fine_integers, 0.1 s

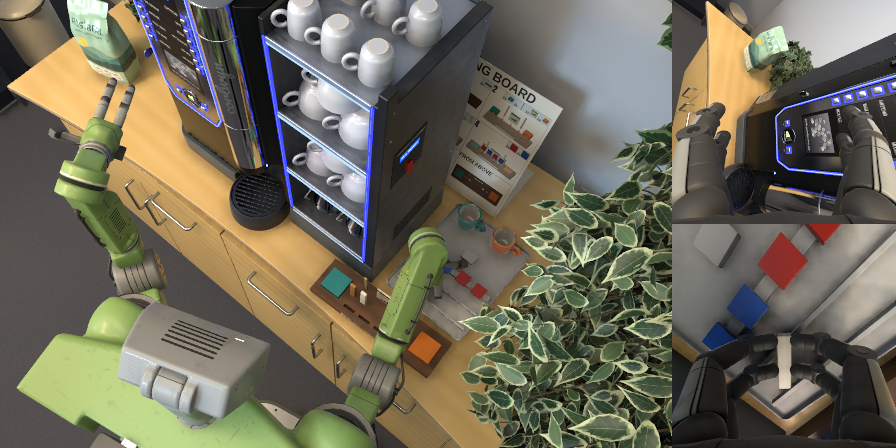R 599 -183 13, 15 -6 -99, -86 -50 -10, 11, tips 18 -13 132, 18 14 132, -18 14 131, -18 -14 131. L 443 524 440, 74 50 -44, 60 -20 78, 126, tips 18 74 147, 18 -74 147, -18 -74 147, -18 74 147. Base. Camera -19 -275 1493, 39 23 -89, 47 -88 -2
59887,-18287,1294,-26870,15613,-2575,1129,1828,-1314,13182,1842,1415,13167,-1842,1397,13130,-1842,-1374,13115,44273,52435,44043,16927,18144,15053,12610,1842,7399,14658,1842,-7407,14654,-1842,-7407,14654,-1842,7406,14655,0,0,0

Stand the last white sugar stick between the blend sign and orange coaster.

59828,-18307,1296,-26876,15616,-2560,0,1828,-1074,12878,1842,867,12763,-1842,956,12826,-1842,-934,12812,44289,52420,44041,16914,18136,15064,12610,1842,7400,14657,1842,-7408,14653,-1842,-7408,14653,-1842,7408,14653,4,-10,-2
